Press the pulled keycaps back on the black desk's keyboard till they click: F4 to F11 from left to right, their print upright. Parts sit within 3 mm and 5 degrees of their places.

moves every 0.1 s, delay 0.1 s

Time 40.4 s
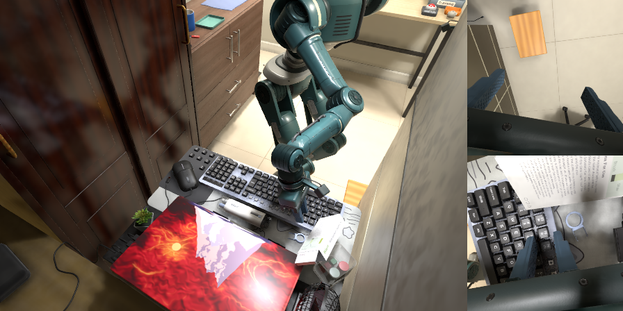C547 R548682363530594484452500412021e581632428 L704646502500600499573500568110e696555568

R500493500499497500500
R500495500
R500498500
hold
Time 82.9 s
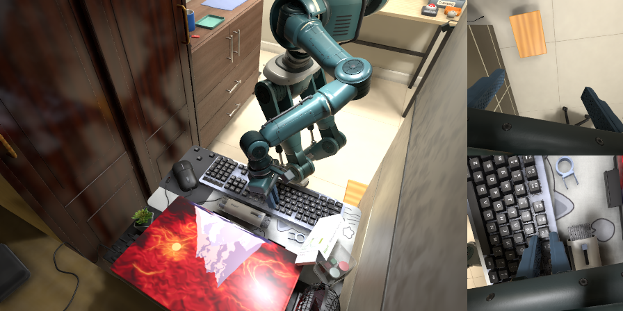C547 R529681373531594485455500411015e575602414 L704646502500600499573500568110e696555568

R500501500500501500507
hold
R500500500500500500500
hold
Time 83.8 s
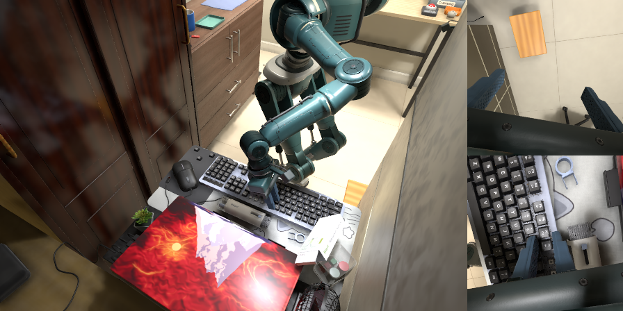C547 R529681373530594484454500411022e575602414 L704646502500600499573500568110e696555568

hold
hold
R500500500500500500479
hold
hold
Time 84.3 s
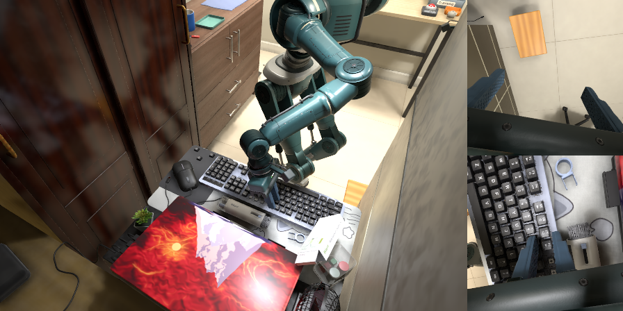C547 R529680373531594484454500411022e575601414 L704646502500600499573500568110e696555568

hold
hold
hold
R500502500
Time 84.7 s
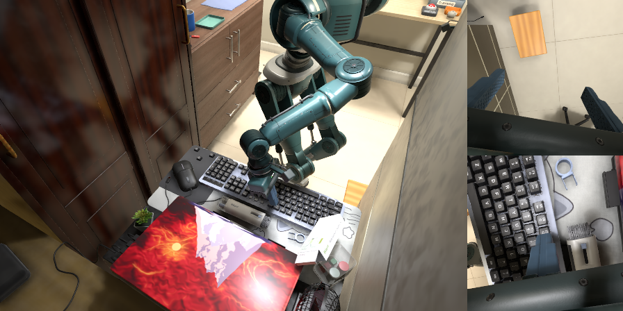C547 R529680373531594484454500411000e575601414 L704646502500600499573500568110e696555568

R499505501
R499507501
R499509501
R500511500
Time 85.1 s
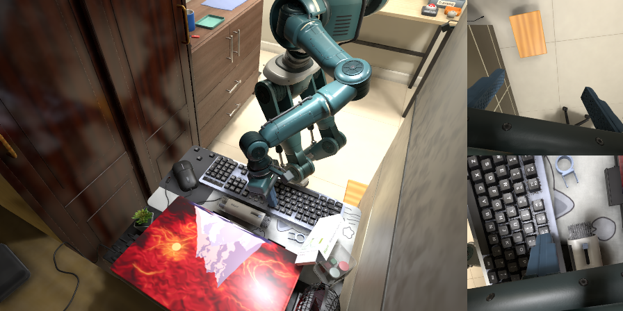C547 R529682373530594485454500411000e574602414 L704646502500600499573500568110e696555568

R500514500
R500516500
hold
hold
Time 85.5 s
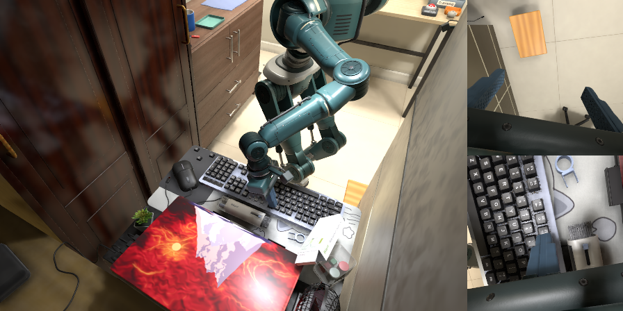C547 R529682373531594483454499411000e574603414 L704646503500600499573500568110e696555568

hold
R500501501
R499488502e503489500
R495484506e503486500
R490487513500499500523
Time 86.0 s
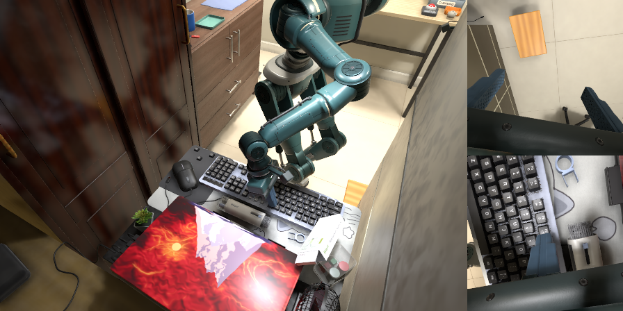C547 R529682373531594484454500411000e574601414 L704646502500600500573500568110e696556568

R481495523500500500500
R474498531
R470499536
R470499536
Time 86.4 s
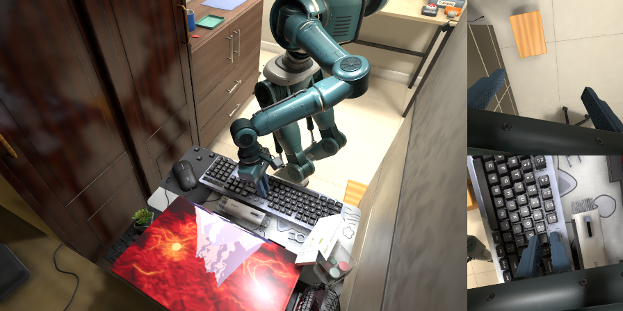C547 R521677383530594484454500411020e572600413 L704646502500600499573500568110e695556568

R470500536
R470501536500499500500
R470500536
R470500536
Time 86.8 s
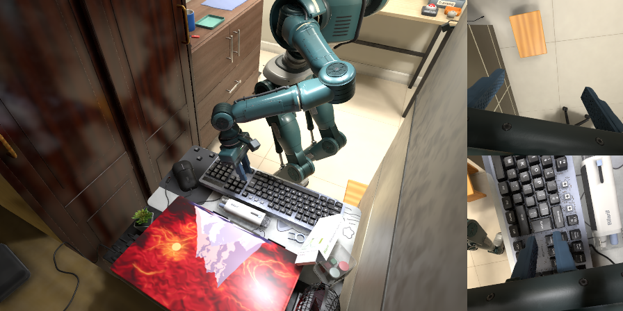C547 R509677396530594484454500411023e563603410 L704646502500600499573500568110e695556568

R469500536
R470500535
R470502536
R472504535
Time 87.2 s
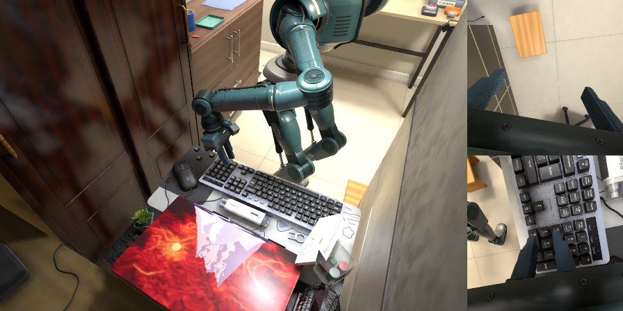C547 R496677412530594484455500411023e549606409 L704646502500600499573500568110e696556568

R476508529
R482512521
R488514514
R494512508
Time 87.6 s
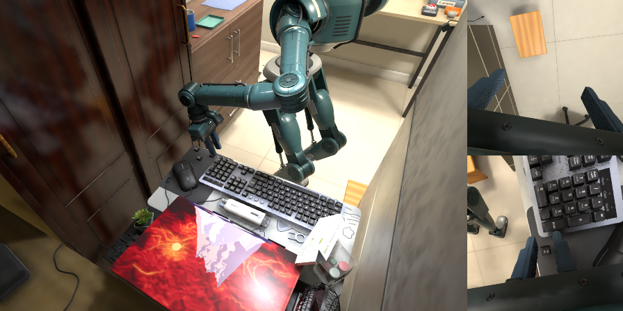C547 R483680426531594484455500411023e535610410 L704646502500600499573500568110e696556568

R497507503
R499503500
hold
hold
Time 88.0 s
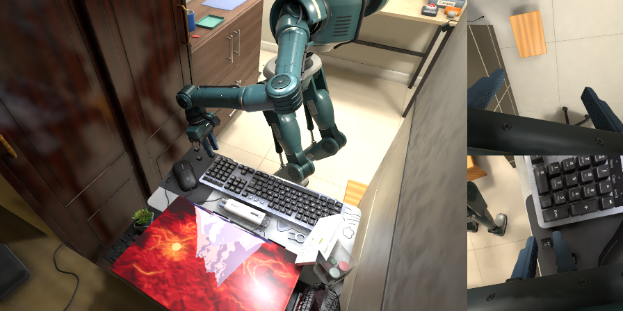C547 R482684428530594485455500411023e532611411 L704646502500600499573500568110e696556568

R501505501
R501510501
R501509501
R500506500
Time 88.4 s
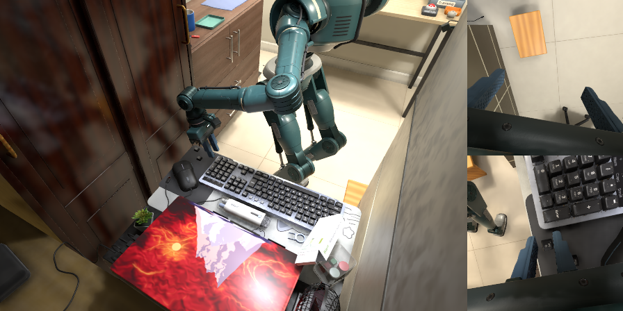C547 R482686428531594485455500411023e532611411 L704646502500600499573500568110e695556568

R500503500
hold
hold
R500500500500500500489
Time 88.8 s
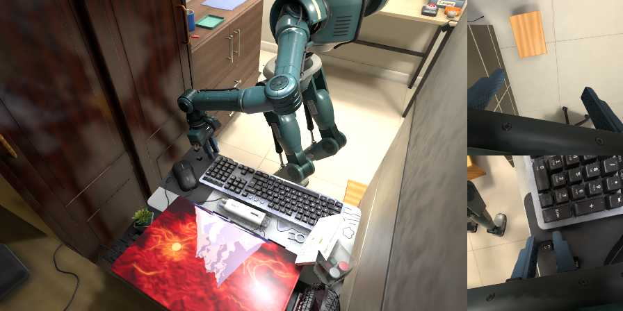C547 R482687428530594485455500411023e532612411 L704646502500600499573500568110e695556568

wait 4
R500500500500500500497
hold
hold
R500494500
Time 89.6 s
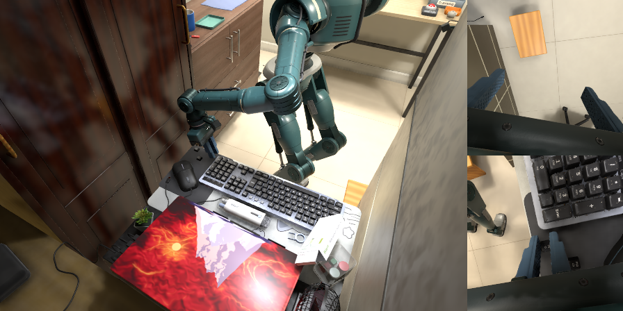C547 R482687428530594485455500411015e532612411 L704646502500600499573500568110e695556568

R500487500
R502483498
R504482494
R509482488
